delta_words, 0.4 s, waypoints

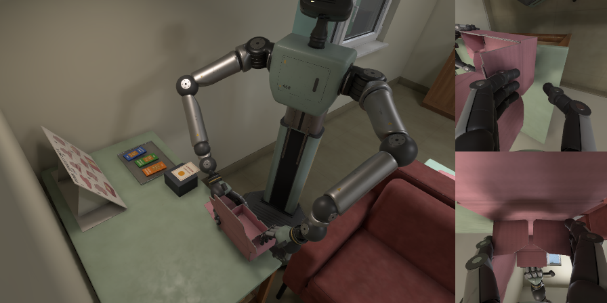R 86 1006 754, 48 56 -68, 79 6 61, 125, tips 0 -73 146, 23 64 149, 0 70 148, -23 69 147. L 224 935 560, -37 89 25, 51 42 -75, 40, tips 0 30 145, 23 -27 146, 0 -28 147, -23 -28 146. Base. Camera 1824, 4 65 75, 100 -7 0

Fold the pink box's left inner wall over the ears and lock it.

R right 2 down 10 away 5 tipaway 1 close 16t500533506i500490502m500484504r500485504 L left 28 down 33 away 27 tipaway 10 cw 3 tipleft 1 open 1t500500500i500498500m500500500 B500500500
